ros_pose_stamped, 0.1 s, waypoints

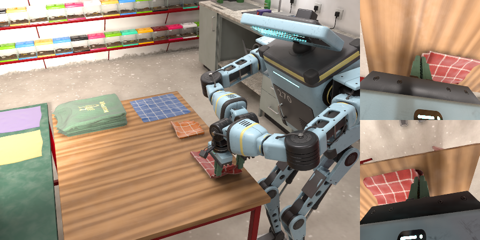R 391 80 838, 2 -7 -100, -6 100 -7, 2. L 492 85 836, 0 -7 -100, 6 -100 7, 3. Base. Camera 991 1022 1693, -30 -81 -50, -94 35 -2
right_pose: {position: {x: 0.3909, y: 0.0795, z: 0.8378}, orientation: {x: -0.029, y: 0.999, z: -0.034, w: 0.008}}
right_gripper: {position: 0.0024}
left_pose: {position: {x: 0.4921, y: 0.0853, z: 0.8364}, orientation: {x: 0.999, y: 0.028, z: 0.000, w: 0.035}}
left_gripper: {position: 0.0028}
base: {forward: 0.0000, left: 0.0000, turn_left: 0.000}

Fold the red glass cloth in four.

right_pose: {position: {x: 0.3916, y: 0.0675, z: 0.8531}, orientation: {x: -0.027, y: 0.999, z: -0.047, w: 0.007}}
right_gripper: {position: 0.0000}
left_pose: {position: {x: 0.4935, y: 0.0735, z: 0.8525}, orientation: {x: 0.999, y: 0.028, z: 0.000, w: 0.033}}
left_gripper: {position: 0.0000}
